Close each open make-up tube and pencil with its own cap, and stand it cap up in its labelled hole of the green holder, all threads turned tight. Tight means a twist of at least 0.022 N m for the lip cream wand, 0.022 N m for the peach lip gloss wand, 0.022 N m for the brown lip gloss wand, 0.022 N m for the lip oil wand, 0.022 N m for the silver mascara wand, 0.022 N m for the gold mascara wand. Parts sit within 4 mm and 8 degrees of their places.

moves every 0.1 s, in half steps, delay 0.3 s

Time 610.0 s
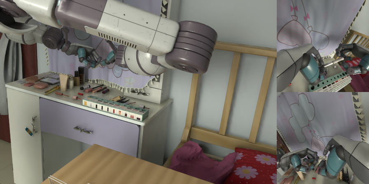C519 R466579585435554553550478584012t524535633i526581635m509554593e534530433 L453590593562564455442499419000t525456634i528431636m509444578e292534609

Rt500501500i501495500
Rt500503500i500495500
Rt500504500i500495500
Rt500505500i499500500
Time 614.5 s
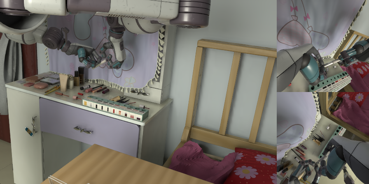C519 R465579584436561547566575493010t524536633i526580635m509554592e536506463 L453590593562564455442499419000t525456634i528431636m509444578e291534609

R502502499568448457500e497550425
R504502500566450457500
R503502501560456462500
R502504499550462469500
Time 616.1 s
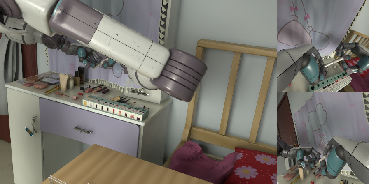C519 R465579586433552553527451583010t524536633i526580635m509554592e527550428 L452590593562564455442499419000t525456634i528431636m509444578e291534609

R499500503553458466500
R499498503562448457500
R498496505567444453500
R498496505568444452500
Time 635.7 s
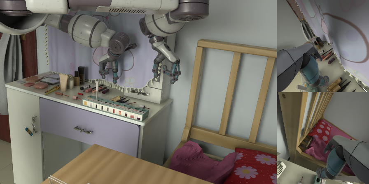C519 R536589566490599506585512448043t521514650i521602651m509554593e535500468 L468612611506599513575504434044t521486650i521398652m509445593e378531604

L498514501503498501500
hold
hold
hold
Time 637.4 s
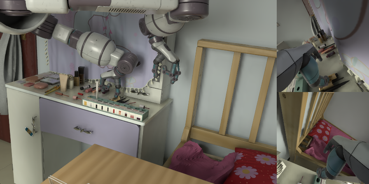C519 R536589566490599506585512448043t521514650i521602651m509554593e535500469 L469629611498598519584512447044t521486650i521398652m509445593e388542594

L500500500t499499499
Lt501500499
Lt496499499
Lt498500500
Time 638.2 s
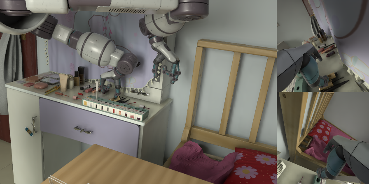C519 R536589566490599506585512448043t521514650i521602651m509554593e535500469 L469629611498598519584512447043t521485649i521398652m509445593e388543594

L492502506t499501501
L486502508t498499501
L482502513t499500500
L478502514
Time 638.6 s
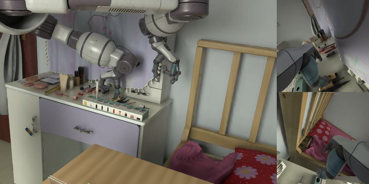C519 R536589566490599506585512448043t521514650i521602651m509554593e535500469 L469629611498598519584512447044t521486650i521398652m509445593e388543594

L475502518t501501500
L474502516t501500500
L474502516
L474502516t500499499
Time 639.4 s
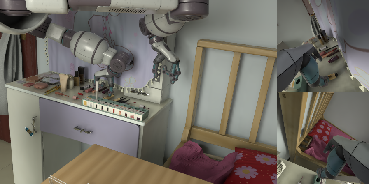C519 R536589566490599506585512448043t521514650i521602651m509554593e535500468 L460630616498598519584512447043t521486650i521398652m509445593e379543599

L496500502t497500500
L498500501t499502501
L498498501t502503502
L500494500t502503501
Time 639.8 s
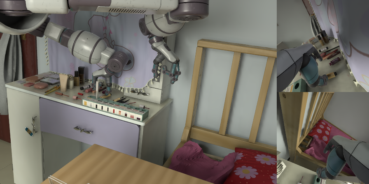C519 R536589566490599506585512448043t521514650i521602651m509554593e535500468 L457630618498598519584512447039t518481648i521398652m509445593e377542601

L500492500t501503501
L500492500
L500494500
hold
hold
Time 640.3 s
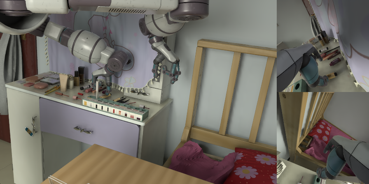C519 R536589566490599506585512448043t521514650i521602651m509554593e535500468 L457629618498598519584512447043t519485650i521398652m509445593e377541601

hold
L500500500499500498500t503498497i501503494
L504500498t504494490i502507489
L505498496497502497500t504491485i503509485
L509498491494502496500t502490486i502509489
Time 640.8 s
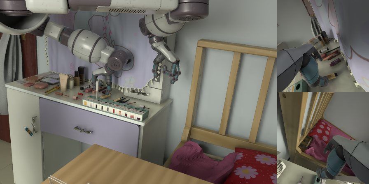C519 R536589566490599506585512448043t521514650i521602651m509554593e535500468 L457628618498598519584512447044t519486650i521398651m509445593e376541602

L509498491494500496500t502490492i502509494
L510500489496500495500t501489497i501510499
L510500489495500493500i500505500
L512498488493500494500i501505500
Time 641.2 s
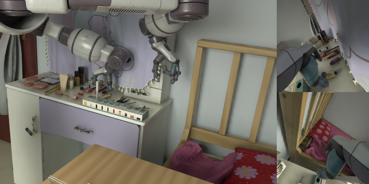C519 R536589566490599506585512448043t521514650i521602651m509554593e535500469 L458628617500599517584509446027t524476635i525410636m509445593e376541602

L513498490493500494500t500499500
L512500488493502494500i500502500e500496500
L509504491t500499500
L507506495497500497500t500500499i500502499
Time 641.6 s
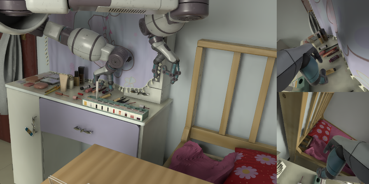C519 R536589566490599506585512448043t521514650i521602651m509554593e535500468 L461627614504599513584504446014t524466633i526418635m509445593e375542602

L503512497497500497500t500497498i501505498m500500497
L502514499t500501500i500501500m500500501
L500514500t500499501i500498501m500500501
L499514498t500500501
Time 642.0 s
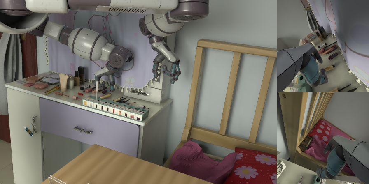C519 R536589566490599506585512448043t521514650i521602651m509554593e535500469 L463628613506599510584500446013t524466633i526419635m509445593e376542601

L500510500
L500508500
hold
L500502500
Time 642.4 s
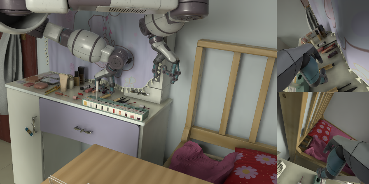C519 R536589566490599506585512448043t521514650i521602651m509554593e535500469 L463631612507599509584499446012t524465633i526419635m509445593e375543601

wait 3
L500502500
L500504500
L499508498
L499508498
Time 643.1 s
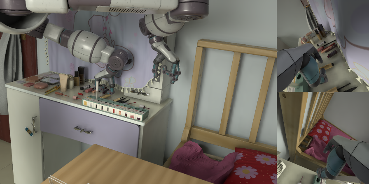C519 R536589566490599506585512448043t521514650i521602651m509554593e535500469 L463632613507599509584499446012t524465633i526419635m509445593e376544601

L500510500
L501510502
L500510500
L500508500
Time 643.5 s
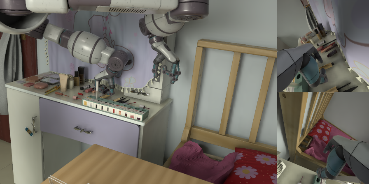C519 R536589566490599506585512448043t521514650i521602651m509554593e535500469 L463633612507599509584499446012t524465633i526419635m509445593e376545600

L500508500
L500510500
L500510500
L500510500
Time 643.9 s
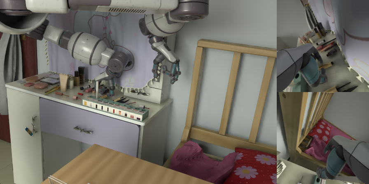C519 R536589566490599506585512448043t521514650i521602651m509554593e535500469 L463635612507599509584499446012t524465633i526419635m509445593e376546600

L500510500
L500508500e504498500
L500506500
L500504500
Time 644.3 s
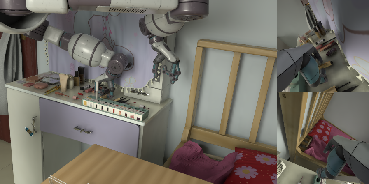C519 R536589566490599506585512448043t521514650i521602651m509554593e535500469 L463637613507599509584499446012t524465633i526419635m509445593e376547599

hold
hold
Lt500498500i500502500
Lt500495500i500505500
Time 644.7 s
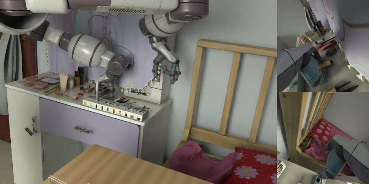C519 R536589566490599506585512448043t521514650i521602651m509554593e535500469 L463638613507599509584499446012t524465633i526419635m509445593e377547599

hold
Li501505500
Li501505500
Lt500498500i501505500
L502502499t500501499i500501499
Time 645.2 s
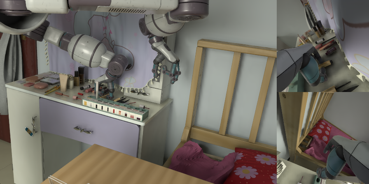C519 R536589566490599506585512448043t521514650i521602651m509554593e535500469 L463638613507599509584499446006t524461633i526423635m509445593e377547599

Lt500498498i500503498m500500497
Lt501494497i501505497m500501496
Lt501493497i501506497
L500502500t501492497i501507497m500500496
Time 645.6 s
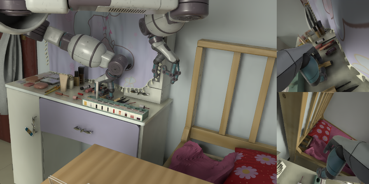C519 R536589566490599506585512448043t521514650i521602651m509554593e535500469 L463638613507599509584499446004t524460633i527426636m509445593e377547599

Lm500500496
L500502500m500500496
Lt501493498m500500496
L500504500m500500496
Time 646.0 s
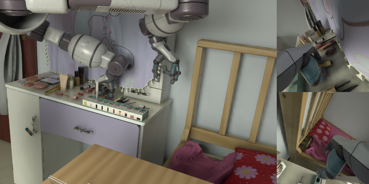C519 R536589566490599506585512448043t521514650i521602651m509554593e535500469 L463639612507599509584499446002t524459632i527427634m509446589e377547599

hold
L500502500m500500496
hold
hold
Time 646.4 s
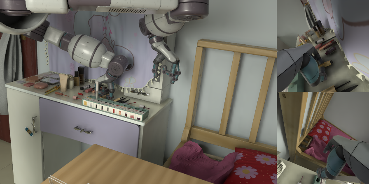C519 R536589566490599506585512448043t521514650i521602651m509554593e535500469 L463639612507599509584499446002t524459632i527427634m509446583e377547599

R489500500 L498496501m500498499
R476502500 L496486502500502500500
R452506501 L484464503502506499500
R431510502 L470442502501512497500
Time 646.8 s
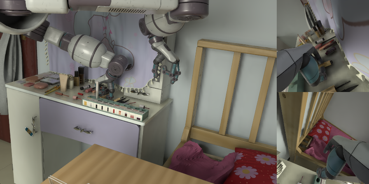C519 R536589566490599506585512448043t521514650i521602651m509554593e535500469 L463639612507599509584499446002t524459632i527427634m509446580e377547599

R412514508e491506535 L448424506500520496500e424450551
R404516514e490506546 L430420505499526494500e404440556
R404520521e485510555 L418422508501530493500e388438554
R409524527e481518561 L413432506501532493500e381444546
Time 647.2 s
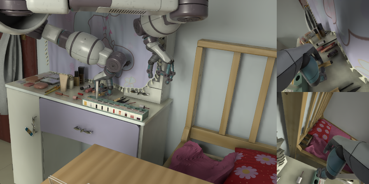C519 R530590566490599506585512448043t521514650i521602651m509554593e535501470 L461634613508599510582499443003t524459632i527427635m509444579e372544602

R414528534e477520567 L413440506502534495500e377446537
R419532538e474522570 L411446507504534494500e375448529
R422534546e470524575 L414450508503534492500e371452520
R424538551e464528577 L410460505503534492500e368458513
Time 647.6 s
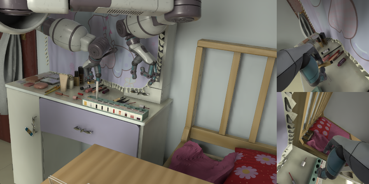C519 R509594570491599506585511448043t521514650i521602651m509554593e532503481 L445617614515598509568496427003t524459632i527427635m509444579e351532613

R428538560e459530580 L411464507506534493500e367460502
R433540565e455532581 L411472507506532493500e365464492
R438544571e449534582 L414478508505532491500e361470483
R442550576e444536582 L415486505505532491500e360476475
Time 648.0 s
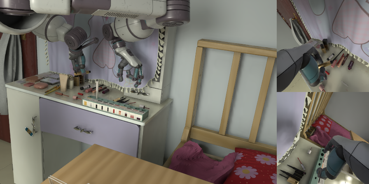C519 R493601578490599506585511448043t521514650i521602651m509554593e526508496 L428607614522597507549495413003t524459632i527427635m509444579e325522617

R447556578e440540577 L422490506508530492500e370480468
R454560573e440542568 L432496504506524493500e389486466
R467558558e449538553 L453498503504518494500e420492472
R481552541e462532537 L471502500503512497500e449496479
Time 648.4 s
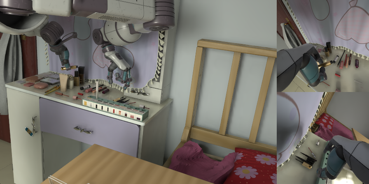C519 R482608590490599505585511448043t521514650i521602651m509554593e516515512 L413602615528596506530497405003t524459632i527427635m509444579e298516614

R495536522 L489500500
R500520509
hold
hold
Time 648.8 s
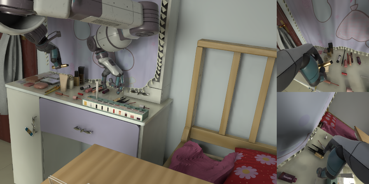C519 R472621604490599505585511448043t521514650i521602651m509554593e505523524 L401601616533594504514500401003t524459632i527427635m509444579e280514609

hold
hold
hold
R503502501
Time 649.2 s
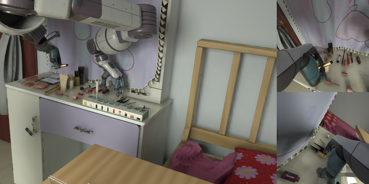C519 R472624606490599506585511448043t521514650i521602651m509554593e504524525 L400601616533594505513500401003t524459632i527427635m509444579e280514608

R503504501500502500500
R501508502
R500508500
R500508500
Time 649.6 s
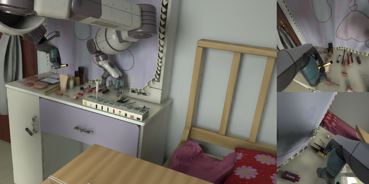C519 R473624606490599506585511448043t521514650i521602651m509554593e504524525 L400601616533594505513500401003t524459632i527427635m509444579e279514608

R500508500
R500508500
R500508500
R500508500
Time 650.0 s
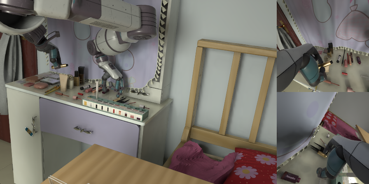C519 R473626606490599506584511447043t521514650i521602651m509554593e503525525 L400601616533594505513500401003t524459632i527427635m509444579e280514608

hold
R500506500
R500504500
R500506500
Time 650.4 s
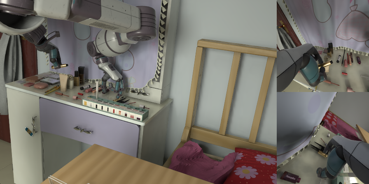C519 R473627606490599506584511448043t521514650i521602651m509554593e503526525 L400601616533594505513500401003t524459632i527427635m509444579e280514608

R500504500
R500504500
hold
hold
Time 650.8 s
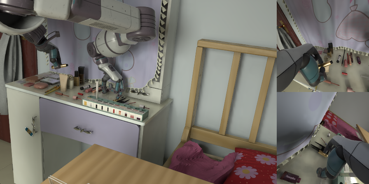C519 R473628606490599506584511448043t521514650i521602651m509554593e503527525 L400601616533594505513500401003t524459632i527427635m509444579e280514608

R496502502
R495502502
R490500507
R484500509
R479500512
R475500513
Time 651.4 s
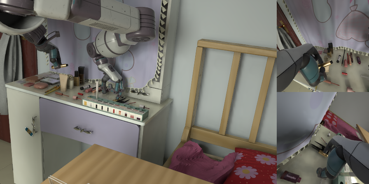C519 R472628606490599506584511448043t521514650i521602651m509554593e502527525 L400601616533594505513500401003t524459632i527427635m509444579e280514608

R476500515e482498519
R476500515
R477500517
R478500514
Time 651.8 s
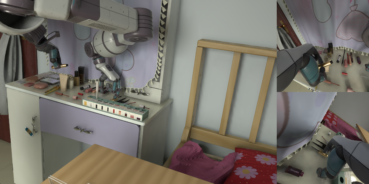C519 R469628608490599506584511448043t521514650i521602651m509554593e500528528 L400601616533594505513500401003t524459632i527427635m509444579e280514608

R481500511
R484500509
R490502507
R495500504
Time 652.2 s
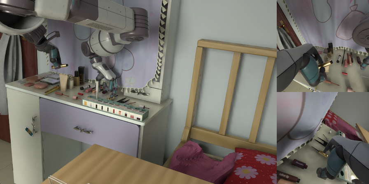C519 R464628611490599506584511448043t521514650i521602651m509554593e496528531 L400601616533594505513500401003t524459632i527427635m509444579e280514608

hold
hold
R500496500
R500492500
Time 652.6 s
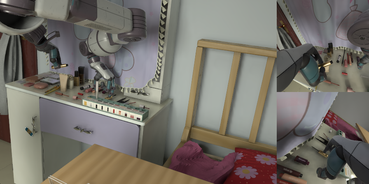C519 R461628613490599506584511447043t521514650i521602651m509554593e494529533 L400601616533594505513500401003t524459632i527427635m509444579e280514608

R500492500
R500494500
R500496500
hold
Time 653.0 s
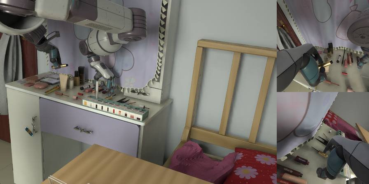C519 R461627613490599506584511448043t521514650i521602651m509554593e494529532 L400601616533594505513500401003t524459632i527427635m509444579e280514608

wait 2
Rt500501497i501497494
R503502497499502498500t501505490i502493489
R507502495498502496500t502509484i503491485
R509502491496504495500t502510486i502491489
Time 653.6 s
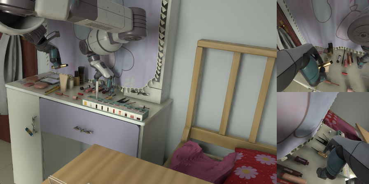C519 R461627613490599506584511448043t521514650i521602651m509554593e494528532 L400601616533594505513500401003t524459632i527427635m509444579e279514608

R511500491496504495500t502510492i502491495
R512502488496504495500t501510497i501490499
R514502487495504493500i500495500e499494503
R514502487495506493500t500505500i501495500
